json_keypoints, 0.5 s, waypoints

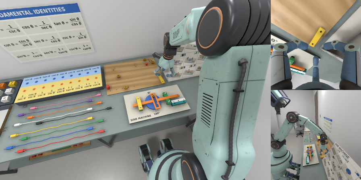R 485 -108 72, 1 -4 -100, 12 -99 4, 46, tips 0 -31 132, 27 16 133, -27 15 133. Base. Camera 45 193 635, 53 -13 -84, -24 -97 0
{"arm": {"points": [484.0, -103.7, 192.0, 480.9, -75.8, 70.8, 489.0, -141.1, 73.4], "thumb": [0.0, -31.2, 132.4], "index": [26.5, 15.6, 133.0], "middle": [-26.8, 15.3, 132.9]}, "base": [0.0, 0.0, 0.000]}

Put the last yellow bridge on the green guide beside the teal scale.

{"arm": {"points": [493.6, -108.4, 139.6, 491.5, -81.1, 18.1, 497.2, -147.5, 21.3], "thumb": [0.0, -31.2, 132.9], "index": [26.3, 15.5, 132.8], "middle": [-26.8, 15.4, 132.9]}, "base": [0.1, 0.0, 0.000]}
